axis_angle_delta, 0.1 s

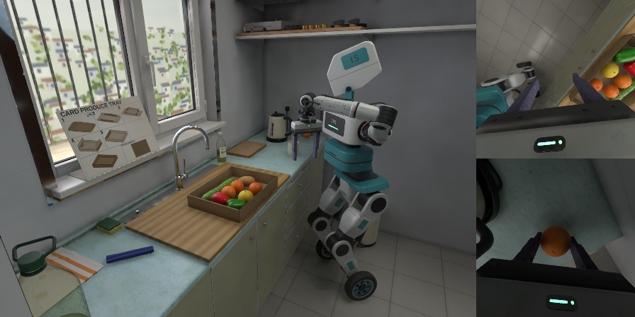R -52 -726 44, 0 21 -98, -100 1 0, 71. L 439 262 273, 0 0 -100, 100 -1 0, 89. Base. Camera 998 1401 761, -20 -91 -37, -97 22 -3

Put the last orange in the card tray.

right position: 0.1 -0.4 3.2; rotation: 0.35 -0.58 0.74 0.1; gripper: 6.7
left position: 0.0 0.0 0.0
base: 0.0 0.0 0.0
